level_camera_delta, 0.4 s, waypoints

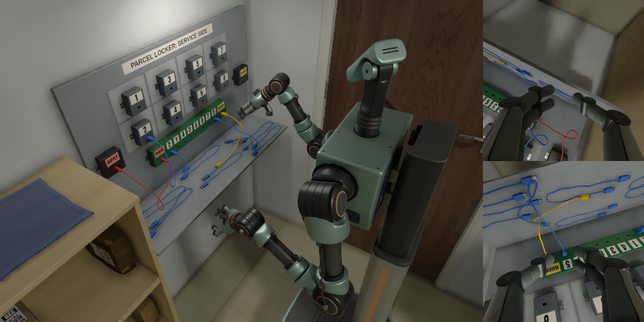R -22 785 1322, -61 74 29, -63 -22 -75, 27, tips 0 -23 145, 12 22 147, -12 21 147. L -139 957 849, -54 60 59, -43 41 -81, 26, tips 0 22 145, 12 -22 147, -12 -21 146. Base. Camera 1849, -3 62 78, 100 5 0

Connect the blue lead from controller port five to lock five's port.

R500500499500500500499t500500500i500501500m500500499 L500500499500500500500t500500500i500500500m500500500 B496448535
